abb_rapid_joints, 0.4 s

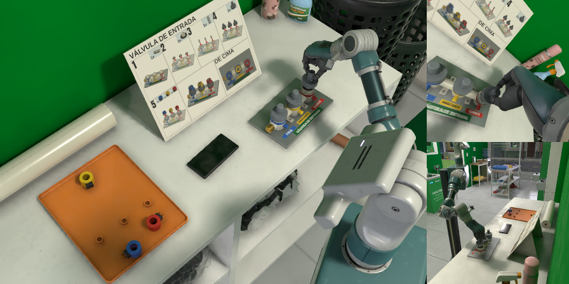R joints -16 46 64 85 54 -81 -25, 296 -692 1030, 3 -2 -100, 92 -38 4, 6, tips 16 32 124, 15 61 125, 7 45 63, -10 43 56, -22 42 51. Torso joints 812. Base. Camera 147 392 2127, 23 -54 -81, -91 -41 1
MoveAbsJ [-15.6,46.0,64.4,84.8,54.2,-80.8,-25.2], vmax, fine, tool0;
g_MoveTo 5.9;
Set_thumb [16.5,31.8,124.1];
Set_index [15.5,60.5,125.3];
Set_middle [6.7,44.9,62.7];
Set_ring [-10.0,43.1,56.1];
Set_little [-22.0,41.8,50.6];
Set_torso [812.1];
Set_base [0.0,0.0,0.0];

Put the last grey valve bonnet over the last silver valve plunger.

MoveAbsJ [-15.4,45.3,63.9,84.0,54.0,-79.5,-26.1], vmax, fine, tool0;
g_MoveTo 0.0;
Set_thumb [18.2,45.7,120.0];
Set_index [17.4,48.3,120.9];
Set_middle [6.6,44.9,62.6];
Set_ring [-10.1,42.9,56.0];
Set_little [-21.6,41.9,50.5];
Set_base [-0.1,0.0,0.0];
